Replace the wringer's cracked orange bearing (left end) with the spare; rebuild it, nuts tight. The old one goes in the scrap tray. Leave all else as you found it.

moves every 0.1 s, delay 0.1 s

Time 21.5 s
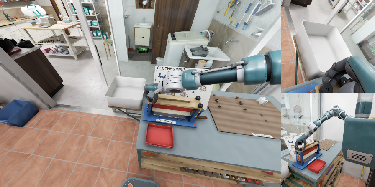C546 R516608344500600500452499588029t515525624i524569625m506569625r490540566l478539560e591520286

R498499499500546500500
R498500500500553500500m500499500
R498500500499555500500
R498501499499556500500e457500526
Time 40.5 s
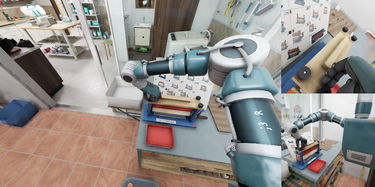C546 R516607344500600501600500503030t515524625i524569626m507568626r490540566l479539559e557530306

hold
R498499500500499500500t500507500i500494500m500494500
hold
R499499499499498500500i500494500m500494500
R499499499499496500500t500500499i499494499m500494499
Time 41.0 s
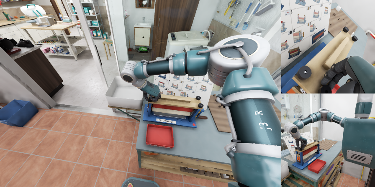C546 R516606345500600500600500505021t515528625i524564626m507563626r490540566l479539559e557529306

R499499499500493500500i500494500m500498499
R499500499501488500500t500506499i499498500m500498499
R499499499500479500500t501513497i499497499m499497498r500500498l500500499
R498499499500470500500t501518496i499496498m499495498r500500497l501500497e514489493
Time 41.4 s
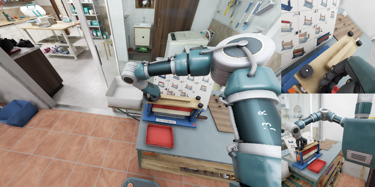C546 R516606345500600500597500523019t515528625i524562626m506562625r490540566l479539559e559528305

R499499499501459500500t501517495i499493497m499494497
R500499499501451500500t500513497i499493498m500495498r500500497
R500499500501447501500t500511497r500500497l501500497e539493483
R500498500500446501500t500513497i499493498
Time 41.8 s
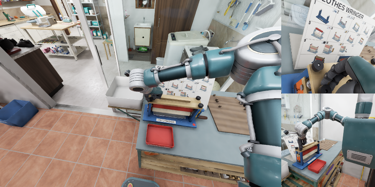C546 R516607345500600500563500577018t516529625i524563626m506561625r490540562l479539556e571524300

R499498499501446500500t500515496i499493498m500495498r500500497e545498477
R499498499501446500500i499492497m500494498r500500497l500500498
R499498499501447501500e540505475
R499498499501449501500t499514496r500501497l500501498
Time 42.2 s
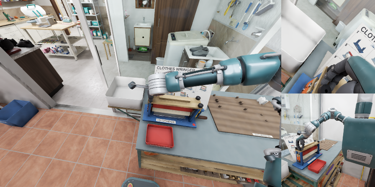C546 R516607345501600499491501600018t516530625i524563626m506562625r490540559l479539553e588525291

R499498499501456501500e520498483
R499498499500464501500
R499498499500469501500e505495493
R499498500500471501500r499501499l500501499e509508496
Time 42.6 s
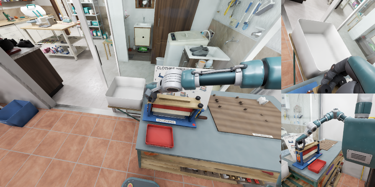C546 R516607344501600499440501580018t515530625i524563626m506562626r491541557l479540552e594523285

R499497500501471501500e516529499
R499497500501471501500e519546501
R499498500501470501500r500502499l500501500e515553503
R499498500500464500500e507559507
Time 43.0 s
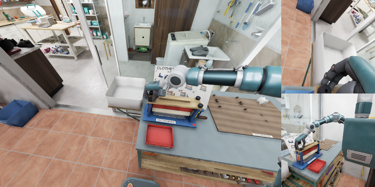C546 R516607345500600500412500548018t515530625i524563626m506562626r490542556l478541551e599538286

R499498500500457500500
R499498499500451500500
R499498499500448500500
R499498499500446500500
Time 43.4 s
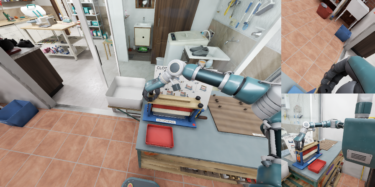C546 R516607345500600500401500484017t515531625i524564626m506563626r490543556l478542551e594554293

R499498499500445500500
R499499498500445500500e454502527
R499499498500446500500e452492526
R500499498501446499500t500510497
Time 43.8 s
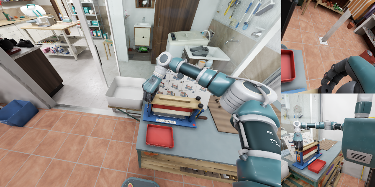C546 R516607344499600500440499420017t514531624i524563626m506563626r490543556l478542551e577556303

R500499498501445499500t501509498i498492498e454493518
R500499498501445499500m500494498e457484514
R500499499500446499500i499493498e462482510
R500499499501446499500t501512497e470480506
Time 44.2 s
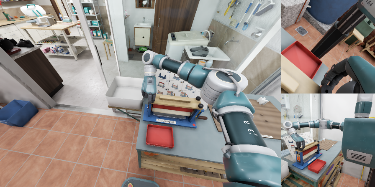C546 R516606344500600500514500401018t514529625i523562626m506562626r490543556l478542551e561550309

R500500499501446500500t502511497m500495498e478478503
R500499499500457500500
R500499499500478499500t502513496i499493498m500494497
Rt502515496i499492498
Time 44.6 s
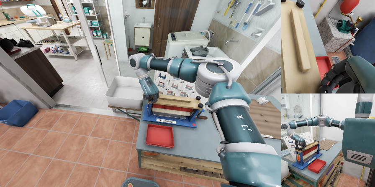C546 R516607345500600500566500425018t514529625i524562625m506561626r490543556l478542551e556544310

R500500499500500500500t501514497i499493498
Rt502515496i498492498
R500500499500500500500
hold
hold
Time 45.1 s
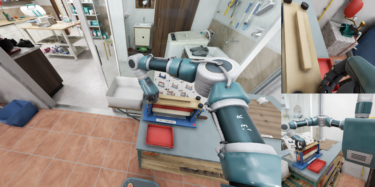C546 R516607345500600500567499425018t514529625i523562626m506561625r490543556l478542551e555544310

hold
R500499499500507500500t501509498i499495499m500496499
R500499499500514500500t500502500i500499500m500499500
R500500499500524500500t500499500i500501500m500501500e504505499
R500500499500534500500t501499500i500502500
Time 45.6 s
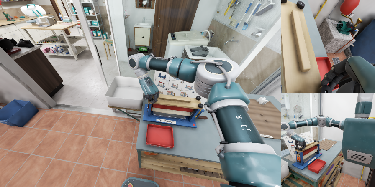C546 R516606345501600500557499418019t513528625i524562626m506562626r490543556l478542551e556545310

R500500499500546500500t501498499i500503499m500502499e515507497
R500500499500554501500t501498500i500503500m500502500
R499499499500558501500t501496500i500505500m500505499r500498502l500499502e534507492
R499499499499559501500t501498500i500504500m500504499r500499504l501498503
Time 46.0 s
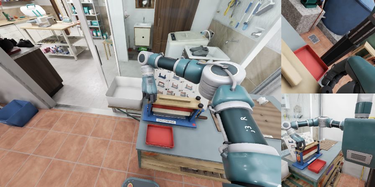C546 R516607345500600500495500400025t514526625i524565626m506566626r490543556l478542551e565548308

R498498499499559500500r500497505l501498505e545499482
R498499499500559500500m500501500r500499506l500499503
R498498498500559501500r500500504e549495474
R498498498500558501500m500499500r500501504l500500502
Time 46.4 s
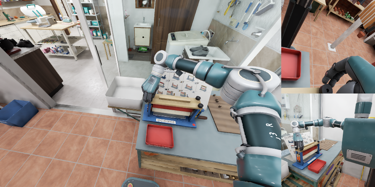C546 R516607345501600500423501436030t514525625i524569625m506570625r490540562l478540556e584547299

R499498499500558501500t501500500r500500502e540484470
R498499499500558501500r500500502
R497498499500552502500l500500502e520468476
R497498498500546501500i500499500r500500501
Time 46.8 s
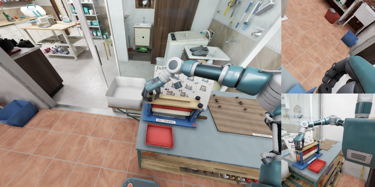C546 R516607345501600499401501512030t515524625i524569625m506569625r490541565l478540557e596537289

R497499499500539501500
R497500498501529501500
R498500498501520500500l501499501e481463497
R498499498500516500500
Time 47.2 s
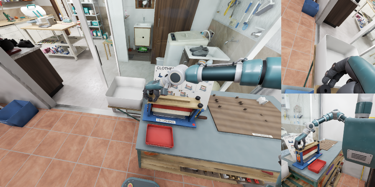C546 R516607345500600500419500558029t515524625i524568625m506569625r490541566l478540559e591520286

R497500499500515500500e467460500
R498500498499515500500
R499500498499516499500e469472499
R499500498499516499500e487490499
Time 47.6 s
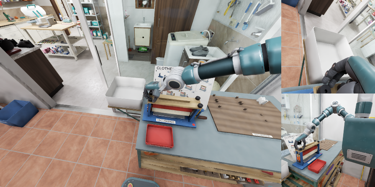C546 R516607345500600499433500574029t515525625i524568625m506569625r490541566l479539560e578505285

R499501497500522500500e511512502
R500500499500532500500
R500499501501539500500
R497499501500546500500
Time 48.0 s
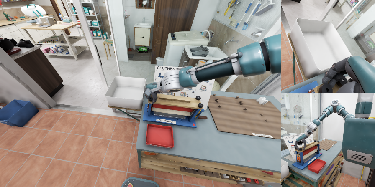C546 R516607345500600499464501593029t515525625i524568625m506569625r490541566l479539560e581510287

R496499500500553499500e484521524
R496500498499557499500e476522527
R499501498499558499500e464514525
R499501499499558499500e462517525
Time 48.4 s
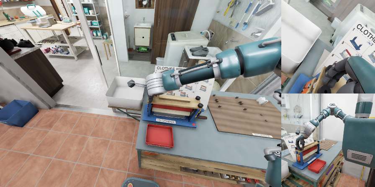C546 R516606345499600500538500593029t515525625i524568625m506569625r490541566l479539560e571516296

R498500498499559499500e472533526
R498501498499559500500
R499502498498557500500e469521516
R498500498499539499500
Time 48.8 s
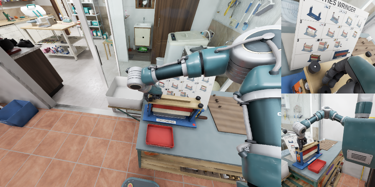C546 R516606345499600501594500535029t515525625i524568625m506569625r490541566l479539560e560527305

R497499497499517499500
hold
hold
R500501500t500502500i500498500m500499500
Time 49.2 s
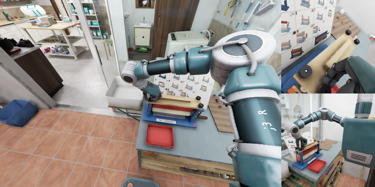C546 R516606344500600500599500511029t515525625i524568625m506569625r490541566l479539560e557527306

R499501500500499500500t500506500i500495500m500496500
R499501499500498500500i500495500
R499500498500496500500t500505500i500494500m500496500
R499500498501493500500t500499500i500494500m500496501
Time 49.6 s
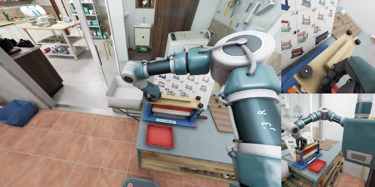C546 R516607345500600500599500513022t515528625i524564626m506565625r490541566l479539560e558527305

R499500499501488500500i500499499m500496500
R499500499500479500500i500500499m500495500
R499499499500470500500t500504499i500497499m500499499e515491493
R499499499501459500500t500509498i499494499m500498499r500500499l500501499
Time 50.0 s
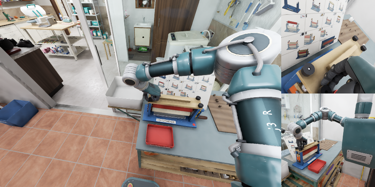C546 R516607345500600500594500535021t516526625i524563625m506561626r490541566l479539560e561525304

R498499499501450500500t500510498i499493499m500497499r500500497l500500497e533489485
R499499499501445500500t500511498m500496499l501500497
R499499498501444500500t499511497i499493498m500495498r500500497l501500497e544497479
R499499498500444500500t499512497m499494497r500500497l501501497
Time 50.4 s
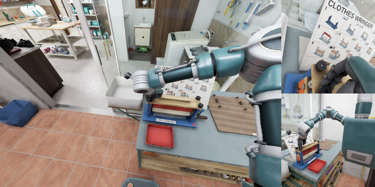C546 R516607345500600500548500587019t516528625i524562626m507562626r490541563l479539557e577522297

R499499498500444500500t499513496i499492497m499493497e545504475
R500499498501446501500i498491497r500500497l500500498
R500499498501448501500r500500497l500500498e527498478
R500499498500456501500l500500498
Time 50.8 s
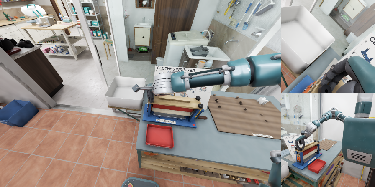C546 R516607344500600500473500596018t516530624i524562626m506562625r490540560l479540554e591523287

R499498498500465500500i498490497r500501497l500501498e506492491
R500498499501471501500
R500498499501472501500e515525499
R500498500500470501500r499501499l500501499e522548501
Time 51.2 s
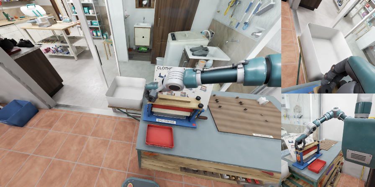C546 R516607344500600500430500571018t516530624i524562626m506563626r491541557l479540552e595525285

R500498500500468500500e519559504
R500497499500467500500e511559506
R500498499500462500500e500553510
R501498500499454500500
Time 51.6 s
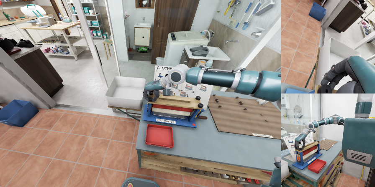C546 R516607344501600501405500532018t516530624i524562626m506563626r490542556l478541551e600547287

R501498499499448500500
R500498499500445500500
R500498499500444501500e458510530
R500499499499444500500e452500530
